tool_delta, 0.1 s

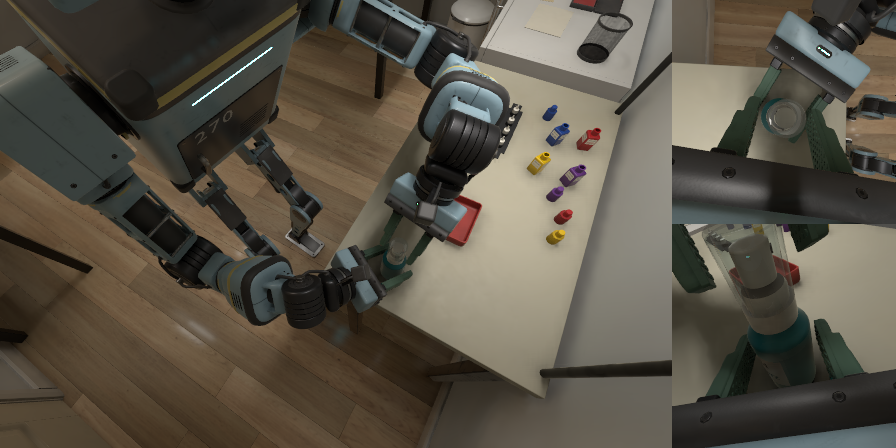R 87 602 216, 82 35 45, 48 0 -88, 58. L 82 516 211, -34 86 -37, -76 -1 66, 46. Base. Camera 1442, -5 89 45, 100 6 0

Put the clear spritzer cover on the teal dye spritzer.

R501500490500499500507 L502501493500500500506 B500500500
